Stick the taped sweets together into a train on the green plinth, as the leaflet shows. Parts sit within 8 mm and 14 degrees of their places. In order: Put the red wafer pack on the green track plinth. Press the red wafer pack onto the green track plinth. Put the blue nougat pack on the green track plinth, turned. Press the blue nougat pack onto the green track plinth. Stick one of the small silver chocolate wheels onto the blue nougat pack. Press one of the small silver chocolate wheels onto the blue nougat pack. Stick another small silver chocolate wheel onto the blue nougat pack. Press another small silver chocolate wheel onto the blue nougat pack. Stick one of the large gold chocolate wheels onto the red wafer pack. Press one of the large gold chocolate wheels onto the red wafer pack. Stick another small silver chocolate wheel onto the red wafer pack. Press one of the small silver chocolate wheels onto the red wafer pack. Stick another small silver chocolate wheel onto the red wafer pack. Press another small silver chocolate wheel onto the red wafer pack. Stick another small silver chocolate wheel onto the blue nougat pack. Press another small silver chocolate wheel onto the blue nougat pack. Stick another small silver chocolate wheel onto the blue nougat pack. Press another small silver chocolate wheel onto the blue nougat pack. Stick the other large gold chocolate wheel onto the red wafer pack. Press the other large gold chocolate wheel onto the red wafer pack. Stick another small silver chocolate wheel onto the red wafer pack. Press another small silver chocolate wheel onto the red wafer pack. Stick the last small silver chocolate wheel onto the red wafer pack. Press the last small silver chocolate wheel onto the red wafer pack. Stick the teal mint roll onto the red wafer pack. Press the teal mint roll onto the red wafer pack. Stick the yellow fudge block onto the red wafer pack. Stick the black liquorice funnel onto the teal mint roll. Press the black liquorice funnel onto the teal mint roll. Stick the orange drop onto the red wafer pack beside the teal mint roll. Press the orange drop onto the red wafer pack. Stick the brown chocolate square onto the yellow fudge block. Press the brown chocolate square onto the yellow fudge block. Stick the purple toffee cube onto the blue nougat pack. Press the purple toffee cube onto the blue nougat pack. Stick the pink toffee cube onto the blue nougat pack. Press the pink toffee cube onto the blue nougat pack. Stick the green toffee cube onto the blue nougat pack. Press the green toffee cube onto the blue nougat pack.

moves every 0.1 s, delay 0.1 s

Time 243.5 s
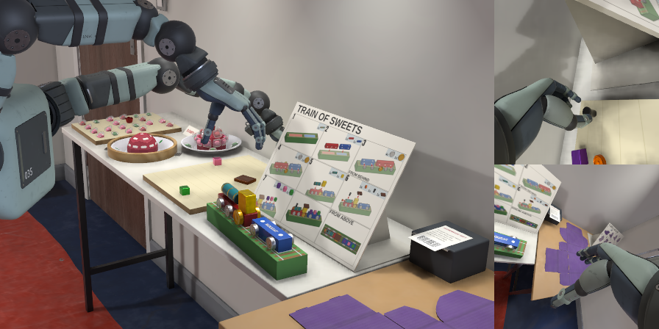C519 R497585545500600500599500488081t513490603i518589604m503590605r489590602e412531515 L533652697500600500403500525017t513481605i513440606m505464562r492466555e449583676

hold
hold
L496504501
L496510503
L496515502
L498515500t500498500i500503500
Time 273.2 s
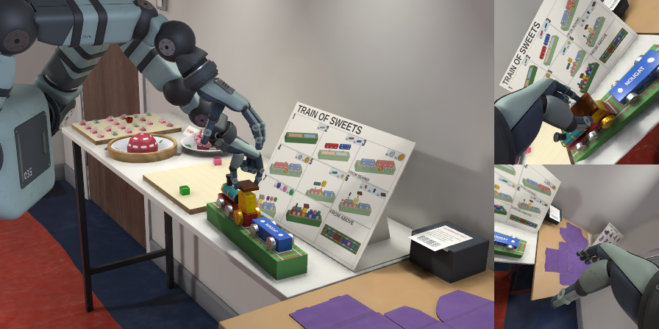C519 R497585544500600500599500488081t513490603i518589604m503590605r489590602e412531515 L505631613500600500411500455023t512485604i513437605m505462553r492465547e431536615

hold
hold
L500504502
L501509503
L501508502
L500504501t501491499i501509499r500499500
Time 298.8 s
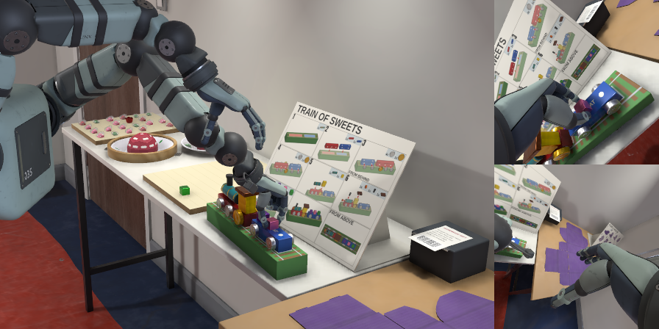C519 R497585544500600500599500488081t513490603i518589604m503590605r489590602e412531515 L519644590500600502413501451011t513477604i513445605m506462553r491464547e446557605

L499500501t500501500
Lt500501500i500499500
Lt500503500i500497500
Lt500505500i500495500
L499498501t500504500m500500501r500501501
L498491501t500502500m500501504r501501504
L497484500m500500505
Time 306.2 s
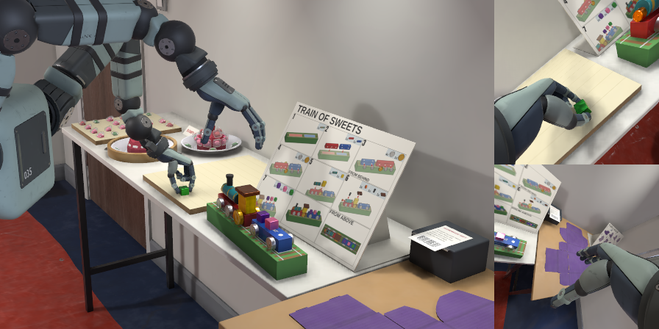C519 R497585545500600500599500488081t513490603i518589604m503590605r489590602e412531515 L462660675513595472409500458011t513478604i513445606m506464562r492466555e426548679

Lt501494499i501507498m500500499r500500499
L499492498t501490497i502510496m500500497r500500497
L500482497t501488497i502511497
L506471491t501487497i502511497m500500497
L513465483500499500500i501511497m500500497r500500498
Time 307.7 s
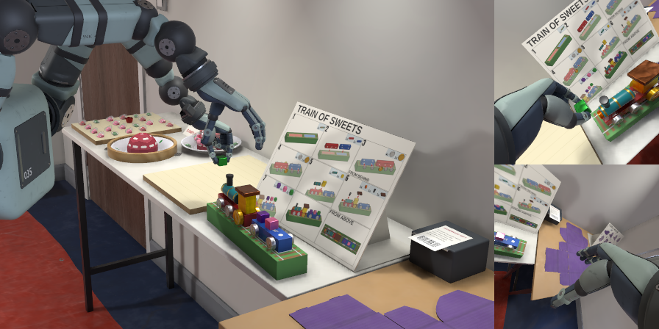C519 R497585545500600500599500488081t513490603i518589604m503590605r489590602e412531515 L491627643513595473410500456009t513477604i513447605m506463553r492465547e423529622

L529493454500499499500e501503493
L527497453e506503501
L525502452e512507499
L523506452500499500500e517511497
L521511451e522515496
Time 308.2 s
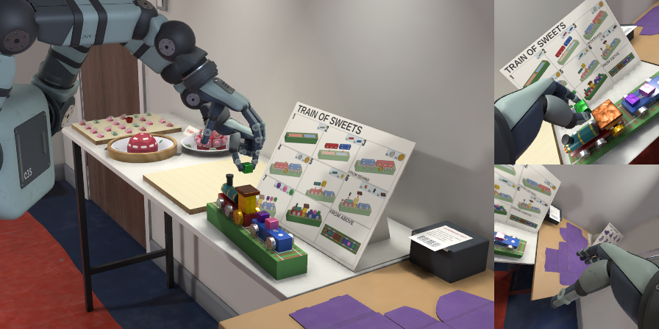C519 R497585545500600500599500488081t513490603i518589604m503590605r489590602e412531515 L506624619514595473411500455009t513477604i513447605m506463553r492465547e424531616

L520514451e524519493
L519516451e525523489
L518517452e526527487
L516518456500499499500e524528486
L513519462e522529488
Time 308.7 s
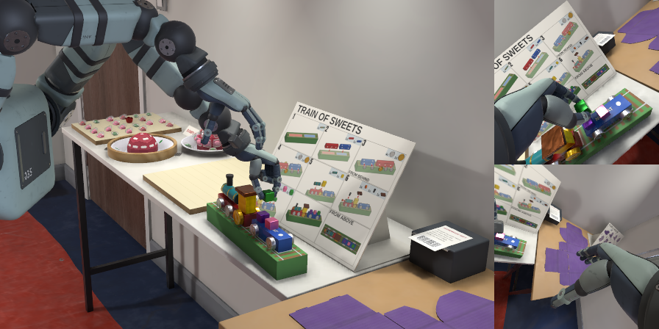C519 R497585544500600500599500488081t513490603i518589604m503590605r489590602e412531515 L518631593514595473411500454009t513477604i513447605m506463553r492465547e436541612

L509517473e518525491
L505514484e514519495
L502509492e510512500
L501505497e508508503
hold
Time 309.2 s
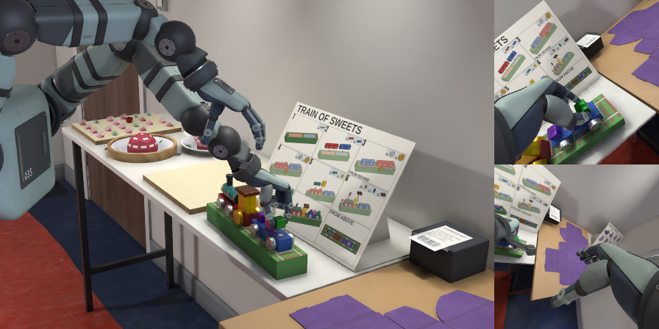C519 R497585544500600500599500488081t513490603i518589604m503590605r489590602e412531515 L523639581515595473412501453009t513477604i513447605m506463553r492465547e444551608

hold
hold
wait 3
L499499502
hold
hold
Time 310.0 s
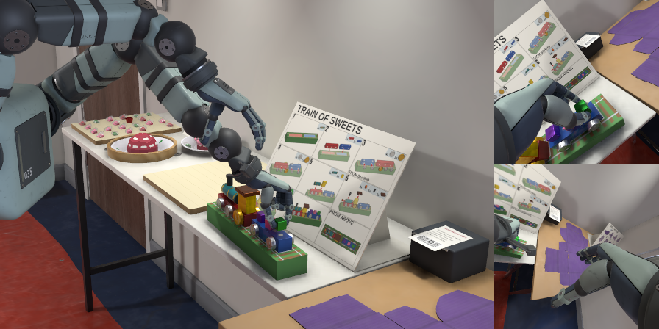C519 R497585544500600500599500488081t513490603i518589604m503590605r489590602e412530515 L523640581515595473412501453009t513477604i513447605m506463553r492465547e445552609

hold
L500503501
L501506502
L501508502500499500500
L500506501
L499504500
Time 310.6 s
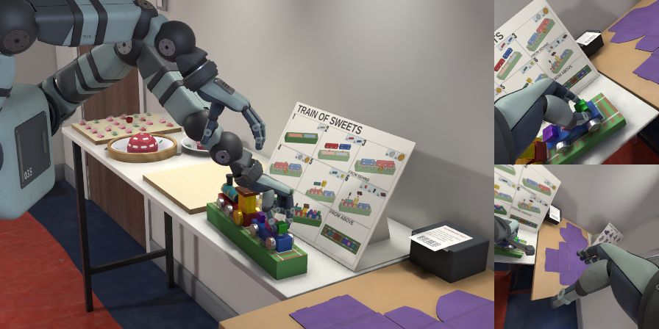C519 R497585544500600500599500488081t513490603i518589604m503590605r489590602e412530515 L523642581515595474412501453009t513477604i513447605m506463553r492465547e446553609

L499503500t500491498i501509498r500499500
Lt500497499i500503499
L499501501t500501500i500499500r500501500
Lr500501500
Lt500501500
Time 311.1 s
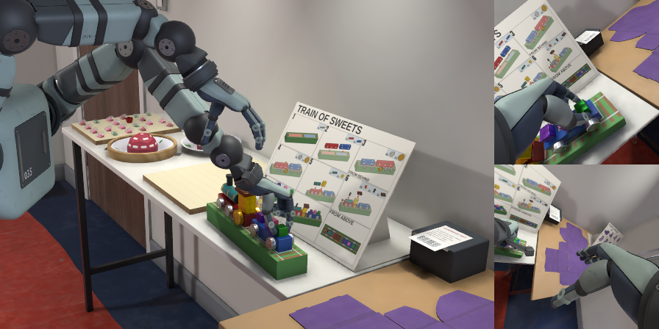C519 R497585544500600500599500488081t513490603i518589604m503590605r489590602e412530515 L524644581515595474412501452011t513478605i513446606m506463553r492465547e446554608

Lt500501500i500499500
L499499500t500503500i500497500
Lt500505500i500493500m500500502r500500502
L499498500t500504500i500495500m500500505r500501505
L498492500t500501500r500500506
L497485500m499500505r500501505
L494485499m499500504r500500504
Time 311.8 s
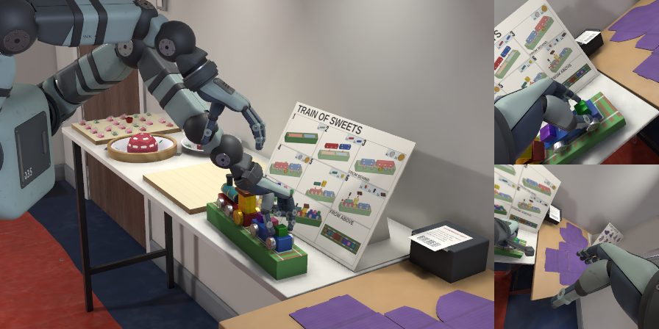C519 R498585544500600500599500488081t513490603i518589604m503590605r489590602e412530515 L523643581515595474412501452019t513483605i513440606m506463557r492466551e446554609

L490490497m500501504
L486496496
L486499495
L490503497m500500501
L495504499
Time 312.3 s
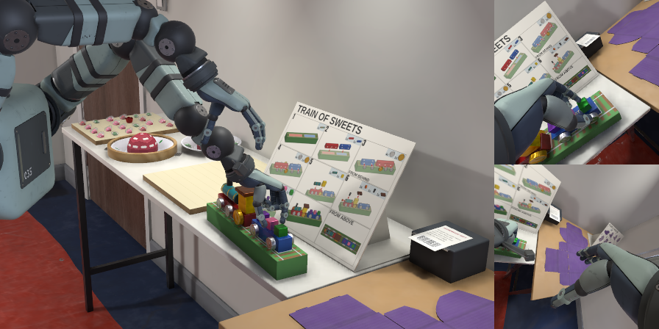C519 R497585544500600500599500488081t513490603i518589604m503590605r489590602e412530515 L519639579515595474412501452018t513482605i513439606m506464562r492466555e443549608

L498504500
hold
L499503500
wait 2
L499498500
L498492501
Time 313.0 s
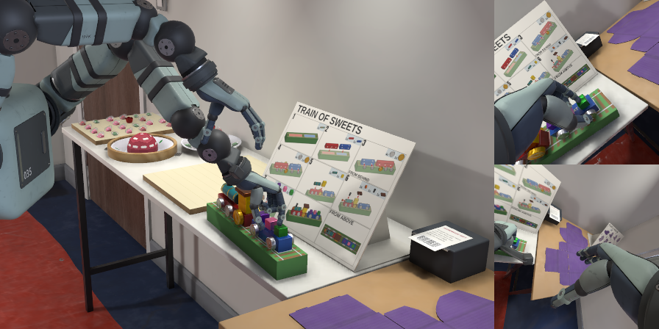C519 R497585544500600500599500488081t513490603i518589604m503590605r489590602e412530515 L518640579516595474412501452018t513482605i513440606m506464563r492466555e443550608

L496480503501500501500i500500499
L491470506t500501500i500499500
L479466513502500501500t500505500i500496500
L467469522504500502500t500508500i500492500
L459475527505500502500t500510500i500490500
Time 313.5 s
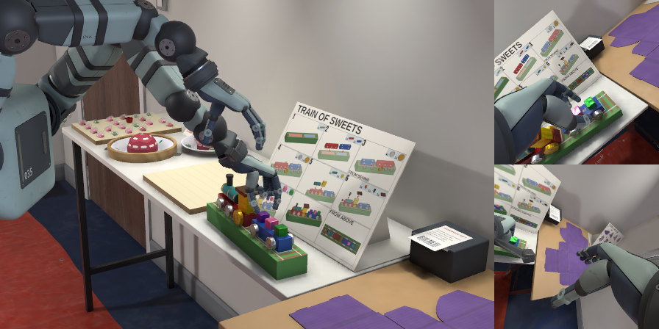C519 R497585544500600500599500488081t513490603i518589604m503590605r489590602e412530515 L514629581514596475412501453020t513483605i513438605m506464563r492466555e437542611

L455480529505500503500t500511500i500489500
L453481530505499503500
L454479530505499503500
L458479527504500503500
L464479523503500503500t500501500e474486529
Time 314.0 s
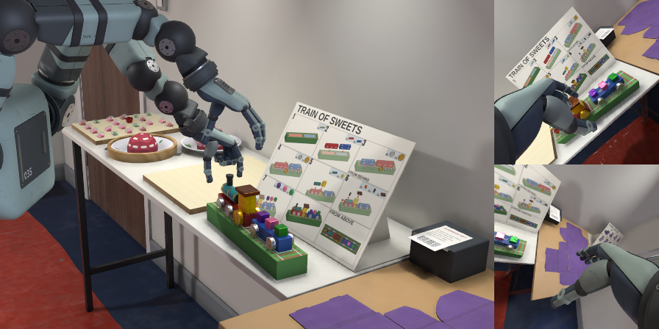C519 R497585544500600500599500488081t513490603i518589604m503590605r489590602e412530515 L491618596510598484412501452039t512496605i513425605m506464563r492466555e419527621

L474483517e487493530
L483488511501500501500e496498525
L491494506e502500516
L495497502501500500500e504502509
hold
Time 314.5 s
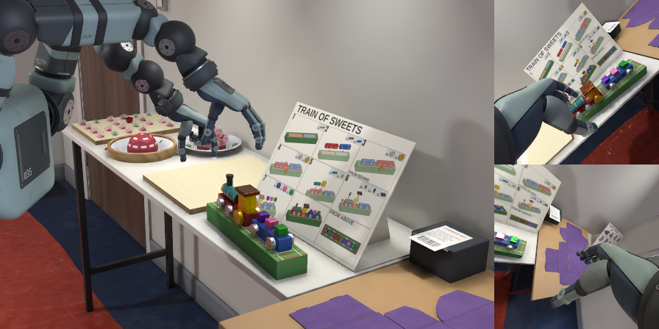C519 R497585545500600500599500488081t513490603i518589604m503590605r489590602e412531515 L478611604508599486412500453040t513497605i513425605m506464563r492466555e411522634

hold
hold
hold
hold
hold
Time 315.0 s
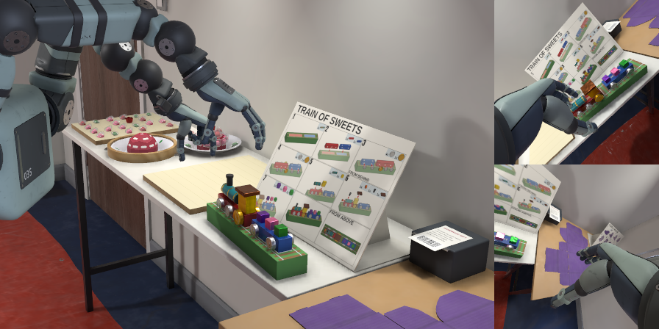C519 R497585544500600500599500488081t513490603i518589604m503590605r489590602e412531515 L478611604508599487412501453040t513497605i513425605m506464563r492466555e411523635

hold
hold
hold
hold
hold
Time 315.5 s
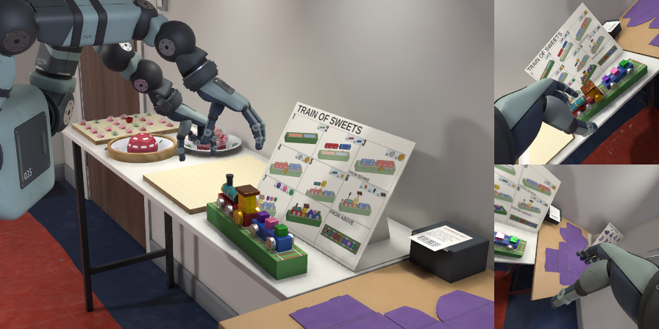C519 R497585544500600500599500488081t513490603i518589604m503590605r489590602e412531515 L478611604508599487412501453040t513497605i513425605m506464563r492466555e411523635

done
